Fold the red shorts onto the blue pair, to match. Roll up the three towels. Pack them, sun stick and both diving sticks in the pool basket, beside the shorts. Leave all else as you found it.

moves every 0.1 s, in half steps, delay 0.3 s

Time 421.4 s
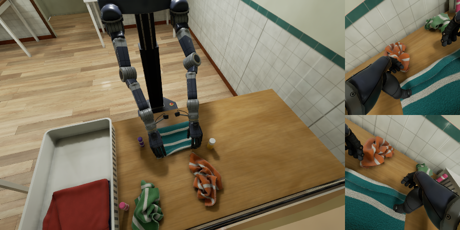C553 R481722350521597488526483405068t515506625i521588625m504588626r487588622l473589609e426656447 L524722362488597479474517595068t515495624i521412625m504411625r488412622l472410609e528652473

hold
hold
R495482515502500500500 L491480516502500502500
R492468528504500501500 L484466530504500501500
R490470537504500501500 L484470538506500501500
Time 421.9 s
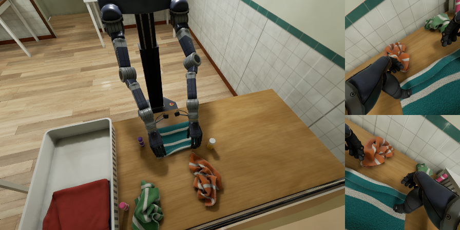C553 R481722351521597488526483405068t515506625i521588625m504588626r487588622l473589609e425658448 L524722362488597479474517595068t515495624i521412625m504411625r488412622l472410609e528653473

R490478539504500501500 L484480540506500501500
R488490537507500503500 L486490540507500503500e525510519
R490498537509500502500 L488496539509500502500
R489500541509498502500 L489500541509500502500
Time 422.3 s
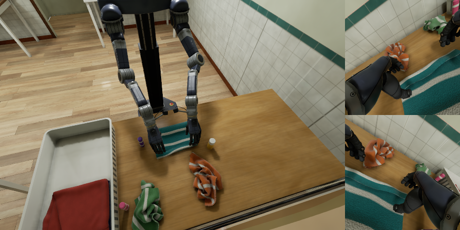C553 R479716356521597491526485404068t515506625i521588625m504588626r487588622l473589609e419666454 L521716368487598482473514595068t515495624i521412625m504411625r488412622l472410609e537657480

R487498544509498502500 L487498544509502502500
R487498546509500502500 L487498546509502504500
R487498546509500502500 L487498546509500502500
R489500543511500504500 L487500546511500502500
